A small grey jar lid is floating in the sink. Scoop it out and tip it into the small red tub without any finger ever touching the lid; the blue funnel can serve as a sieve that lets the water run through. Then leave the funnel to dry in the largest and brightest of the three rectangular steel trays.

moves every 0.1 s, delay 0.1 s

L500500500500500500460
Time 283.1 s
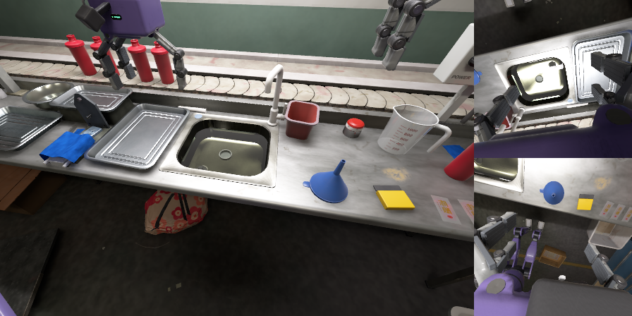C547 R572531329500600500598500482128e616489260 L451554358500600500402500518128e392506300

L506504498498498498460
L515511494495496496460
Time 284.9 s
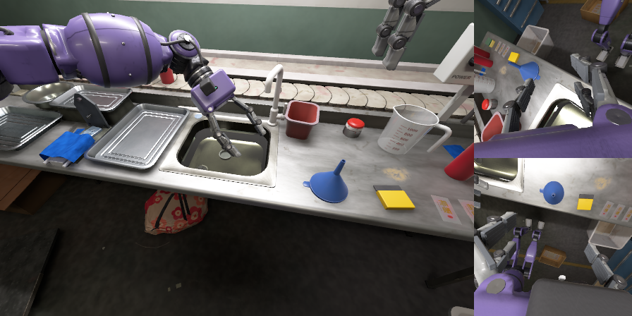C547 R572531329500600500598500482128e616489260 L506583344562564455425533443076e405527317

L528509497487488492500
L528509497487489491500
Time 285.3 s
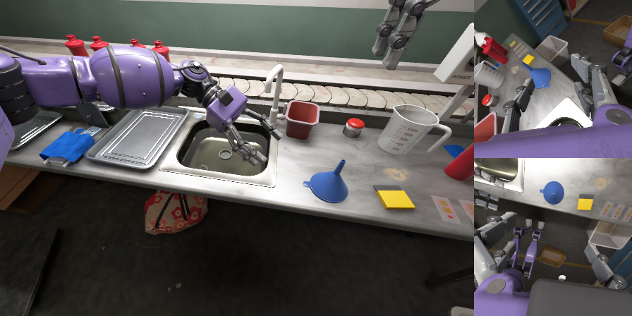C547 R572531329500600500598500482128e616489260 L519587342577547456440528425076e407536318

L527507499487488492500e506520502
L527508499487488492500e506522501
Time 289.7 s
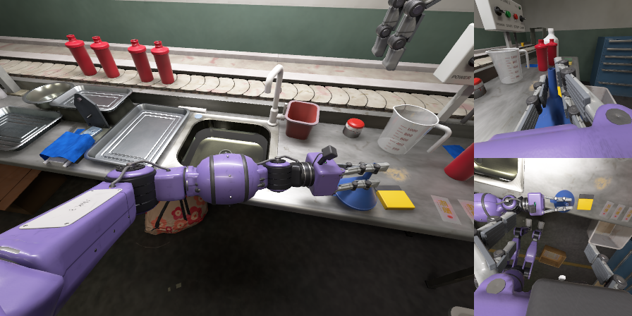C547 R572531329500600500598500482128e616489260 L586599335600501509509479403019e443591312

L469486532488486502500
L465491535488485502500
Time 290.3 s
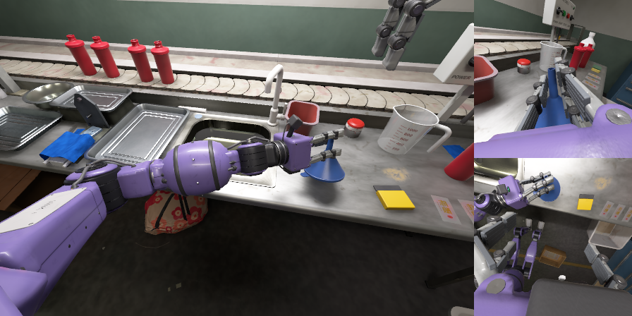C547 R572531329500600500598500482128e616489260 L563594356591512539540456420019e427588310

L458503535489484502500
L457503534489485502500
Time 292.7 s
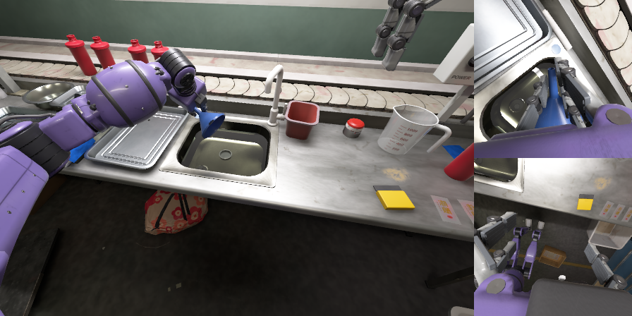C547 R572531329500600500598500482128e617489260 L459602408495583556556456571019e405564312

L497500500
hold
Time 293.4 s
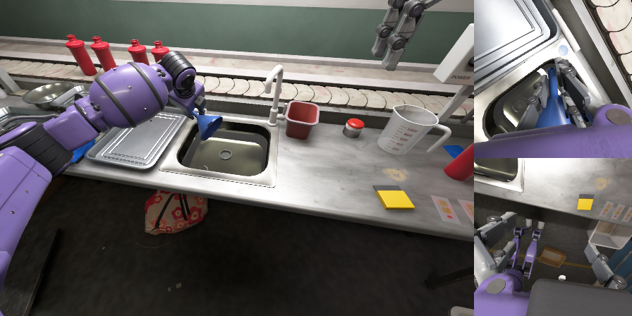C547 R572531329500600500598500482128e616489260 L458606408492584554554458573019e406565313

L504527497499500499500
L503524497
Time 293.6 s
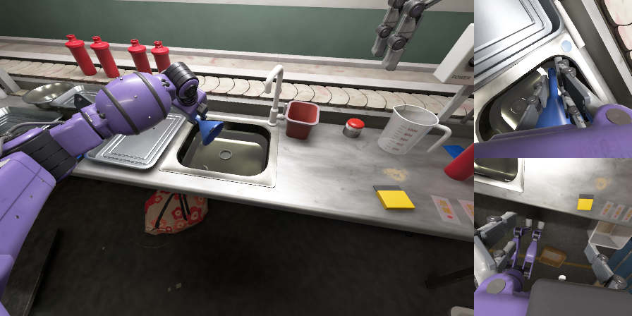C547 R572531329500600500598500482128e616489260 L459612407492584554554458573019e407568312

L504523497499500497500
L504524497498500496500
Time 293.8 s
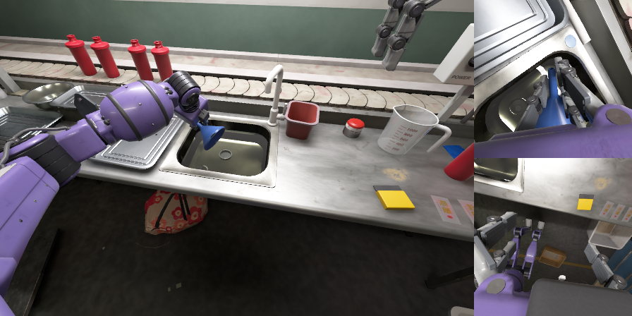C547 R572531329500600500598500482128e616489260 L459618407493585553553458574019e408571311

L505524497496500494500
L506525495494500491500
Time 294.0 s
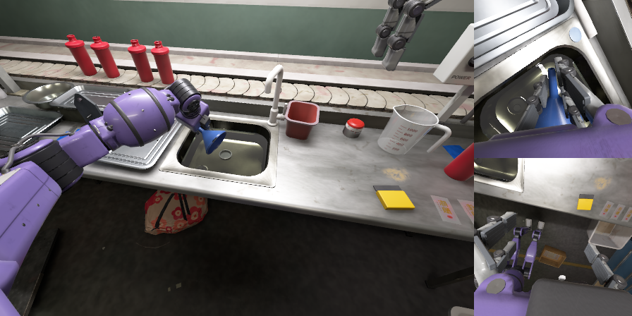C547 R572531329500600500598500482128e617489260 L460623406495585552552458574019e408573310

L508522495493500489500
L508518495492500489500
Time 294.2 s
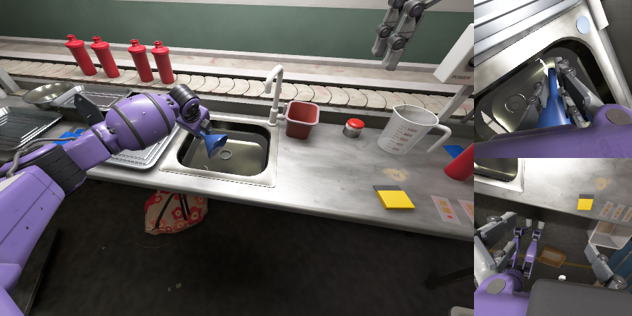C547 R572531329500600500598500482128e616489260 L462629405501588548549458576019e409575310

L508515494492500489500
L509513494493500488500
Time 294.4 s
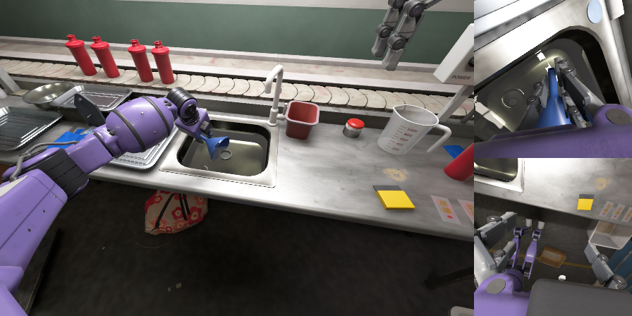C547 R572531329500600500598500482128e617489260 L463633404509590542546459579019e409577309

L509512493492500488500
L510512493492500488500
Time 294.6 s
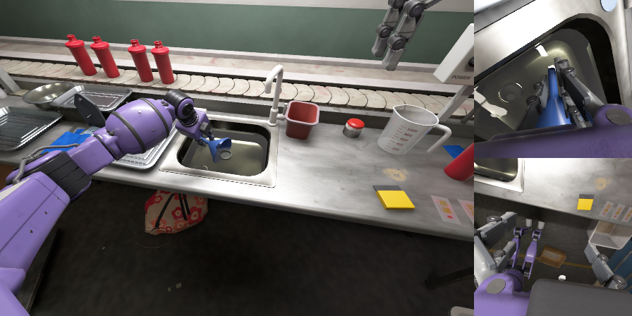C547 R572531329500600500598500482128e616489260 L466636403517591537542459581019e410579308

L512512492492500489500
L514512490492500489500
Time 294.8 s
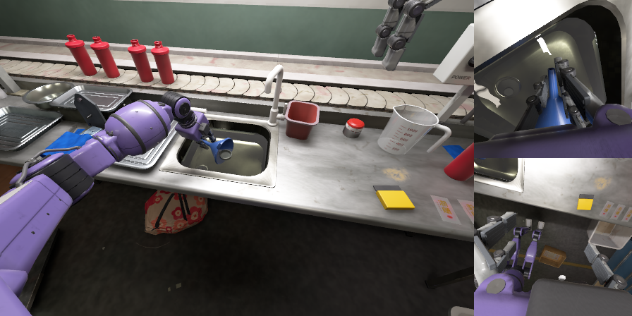C547 R572531329500600500598500482128e617489260 L468638401525591532538461584019e411580308

L515510489493500489500
L518510488493500489500
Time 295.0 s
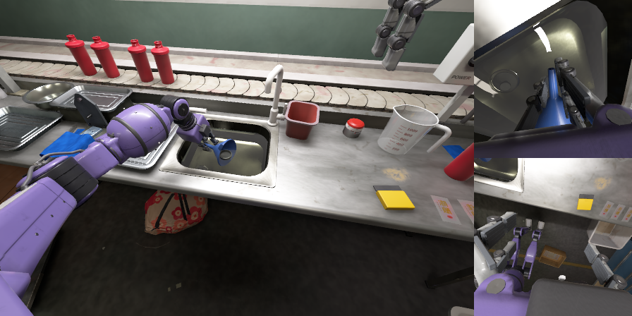C547 R572531329500600500598500482128e617489260 L471641399533591526535463586019e412582308

L519508487493500490500
L519506486493500491500
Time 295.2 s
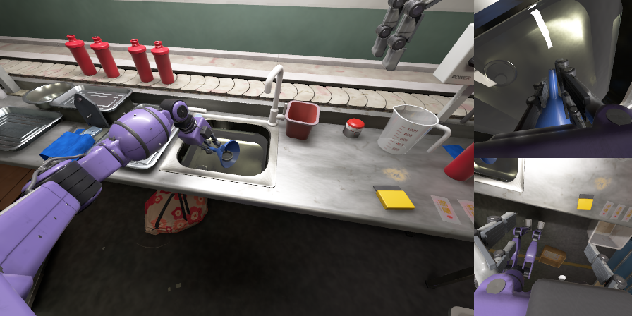C547 R572531329500600500598500482128e617489260 L475643397541589521532464588019e414584307

L519503487494500491500
L519500488494500491500
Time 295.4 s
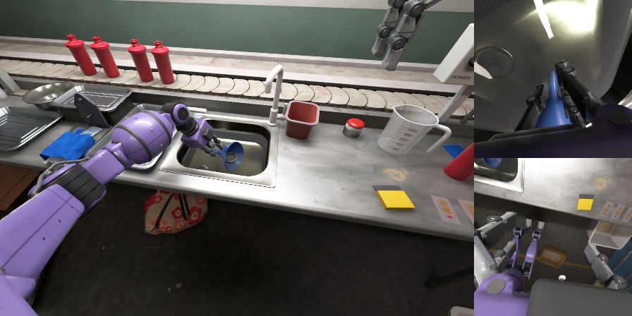C547 R572531329500600500598500482128e617489260 L479644394547587517529467590019e415586306

L517496489493500490500
L513492491493500490500
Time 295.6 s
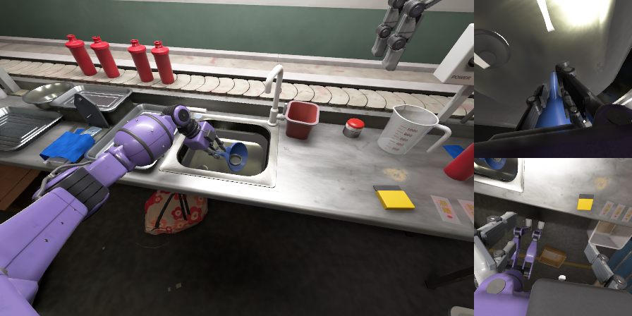C547 R572531329500600500598500482128e616489260 L483644391553584513527469591019e416588306

L509490493493500490500
L506487496494500491500
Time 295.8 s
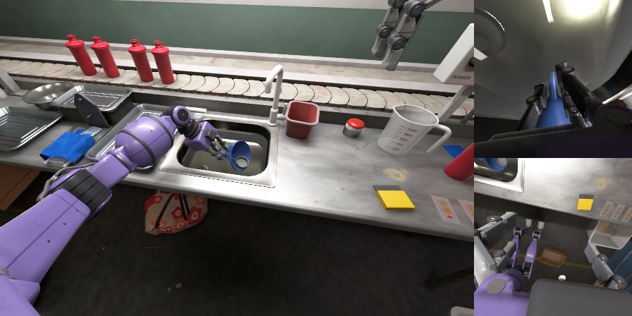C547 R572531329500600500598500482128e616489260 L486643389559580508525472593019e417589306

L503482498494500491500
L500477500493500490500
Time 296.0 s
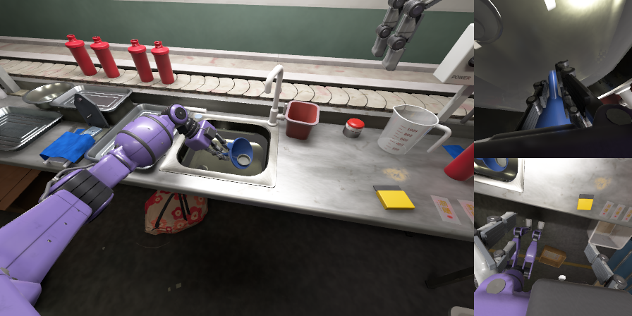C547 R572531329500600500598500482128e616489260 L487640388565576505523475594019e418589306

L497473502493500490500
L495469504493500490500
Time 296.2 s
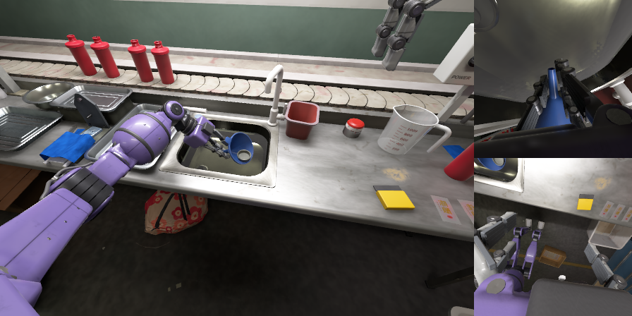C547 R572531329500600500598500482128e616489260 L488635388570571501521478595019e418588307

L495470504494500492500
L495477503496501495500
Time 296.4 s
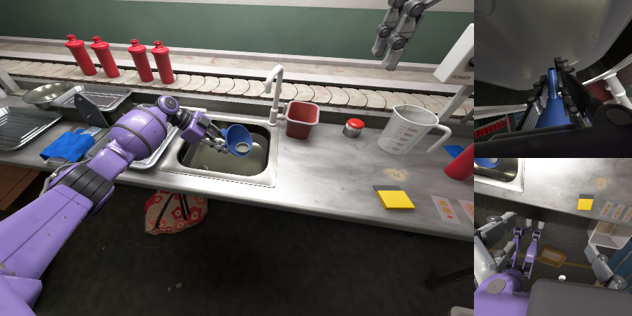C547 R572531329500600500598500482128e617489260 L487628388576565498519481596019e419586308

L497487502
L499496501500500499500
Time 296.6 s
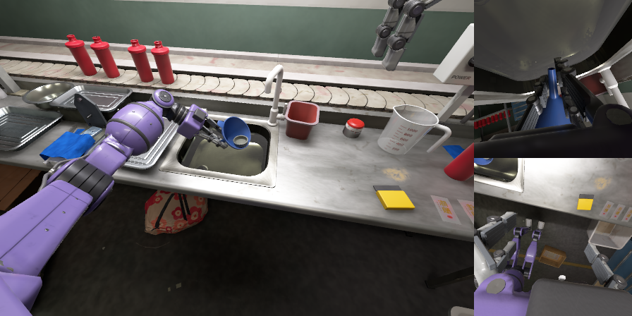C547 R572531329500600500598500482128e617489260 L485623389578562495519484597019e419584310

hold
hold
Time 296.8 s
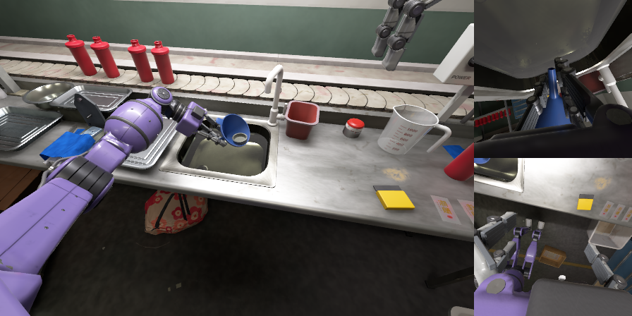C547 R572531329500600500598500482128e616489260 L485622389579562495519484597019e419584310

hold
hold
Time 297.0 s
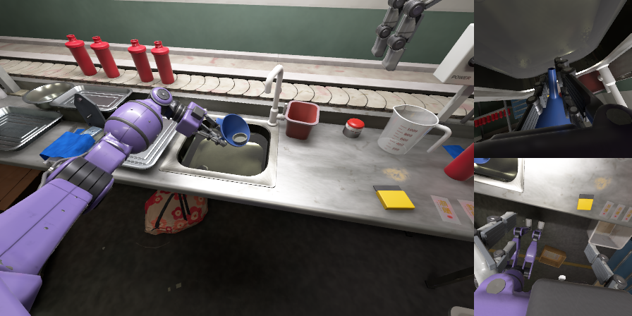C547 R572531329500600500598500482128e617489260 L485622389579561495519483597019e419584310

hold
hold
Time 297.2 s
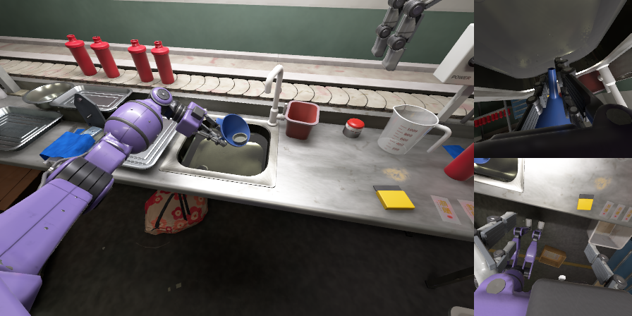C547 R572531329500600500598500482128e616489260 L485622389579561495519483597019e419584310

hold
hold
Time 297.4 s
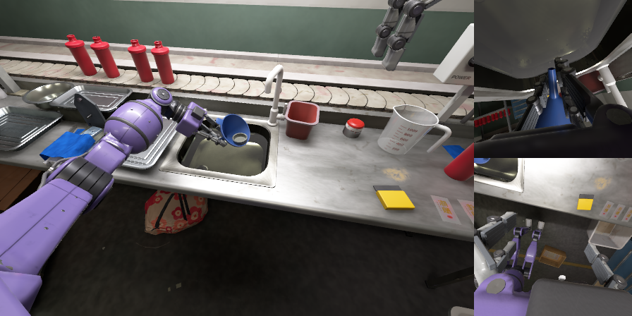C547 R572531329500600500598500482128e616489260 L485622389579561495519483597019e419584310

hold
hold
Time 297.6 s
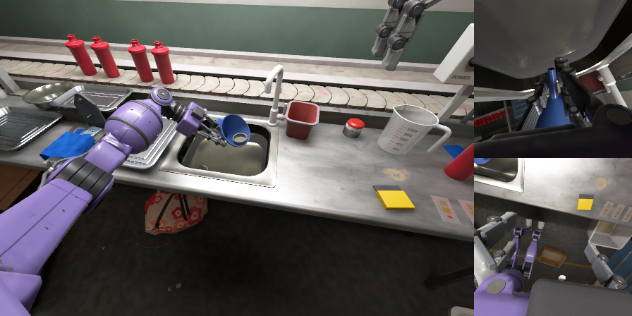C547 R572531329500600500598500482128e616489260 L485622389579561495519483597019e419584310

hold
hold
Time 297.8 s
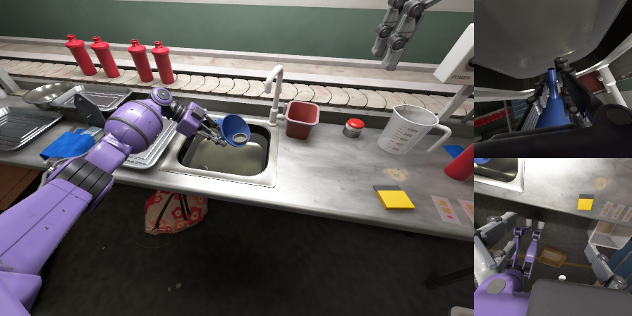C547 R572531329500600500598500482128e616489260 L485622389579561495519483597019e419584310

hold
hold
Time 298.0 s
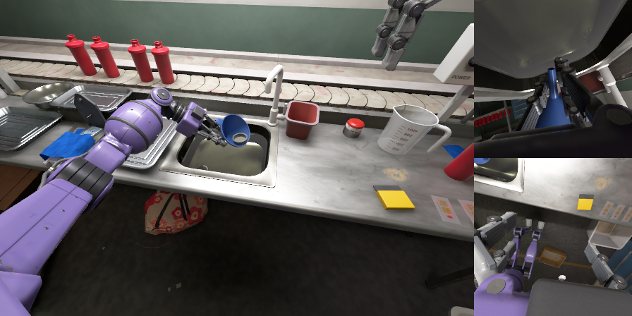C547 R572531329500600500598500482128e616489260 L485622389579561495519483597019e419584310

hold
L504493496498497500500
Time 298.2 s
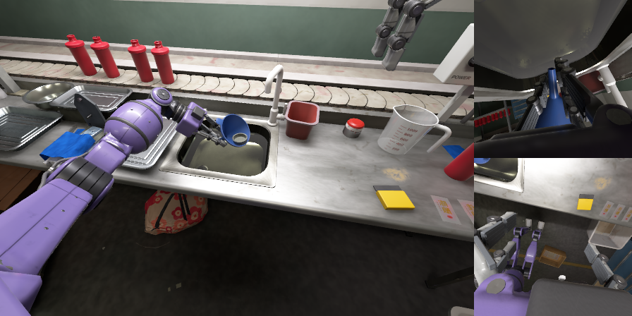C547 R572531329500600500598500482128e616489260 L485622389579561495519483597019e419584310

L508484491497494501500
L512477485495492501500
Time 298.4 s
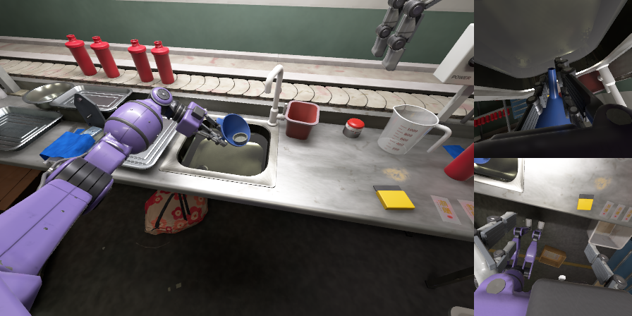C547 R572531329500600500598500482128e616489260 L486621389579561496517485597019e418585309

L516473482494490500500
L520473481493489499500
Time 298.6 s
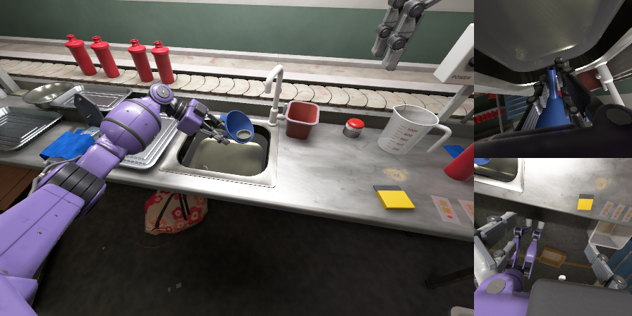C547 R572531329500600500598500482128e616489259 L488616386578563499511488599019e414586306

L521473481493488499500
L522474482493488498500
